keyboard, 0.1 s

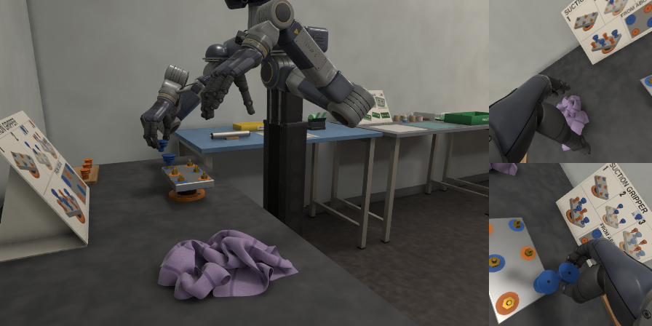R -268 200 1043, 0 100 0, -49 0 -87, 21, tips 15 28 124, 24 66 125, 6 63 125, -10 43 56, -22 42 51. L -35 72 762, 0 100 0, 84 0 54, 96, tips 15 12 123, 21 -106 124, 4 -106 125, -13 -107 122, -28 -104 102. Base. Camera 1213, 0 25 97, 100 0 0

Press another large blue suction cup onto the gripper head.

R> d22 s8 q1 x15
